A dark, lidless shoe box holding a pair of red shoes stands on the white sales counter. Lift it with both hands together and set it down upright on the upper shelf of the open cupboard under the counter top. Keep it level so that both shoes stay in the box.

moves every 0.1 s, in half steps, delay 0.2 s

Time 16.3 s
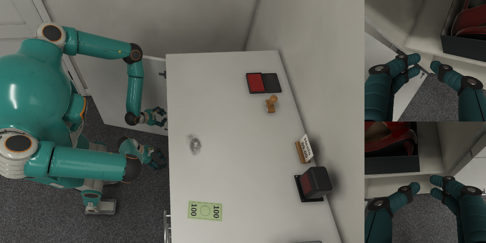C558 R477812383567574495500493400015t500483646i512515646m488515647e455715336 L474814450558567547534532412015t500517645i512485647m488484647e445717470

hold
R500500500
hold
hold
hold
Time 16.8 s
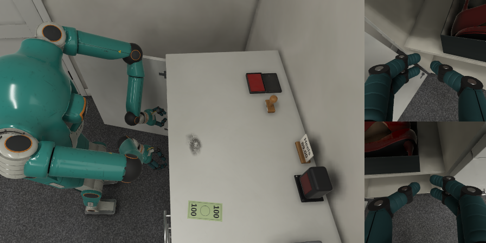C558 R477812383567574495500493400015t500483646i512515646m488515647e455716336 L474814450558567546534532412015t500517645i512485647m488484647e445717470

hold
hold
hold
hold
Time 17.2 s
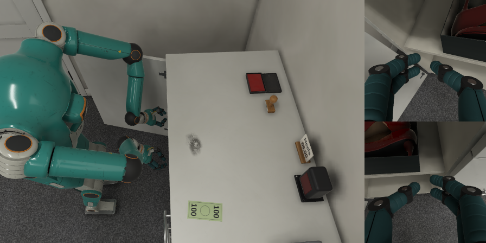C558 R477812383567574495500493400015t500483646i512515646m488515647e455715336 L474814450558567546534532412015t500517645i512485647m488484647e445717470

hold
hold
hold
hold
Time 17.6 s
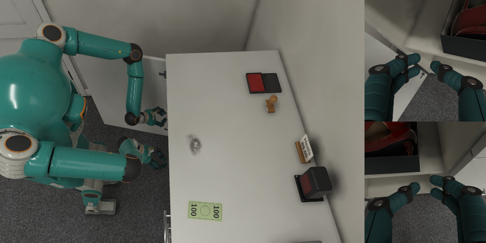C558 R477812383567574495500493400015t500483646i512515646m488515647e455715336 L474814450558567546534532412015t500517645i512485647m488484647e445717470

done
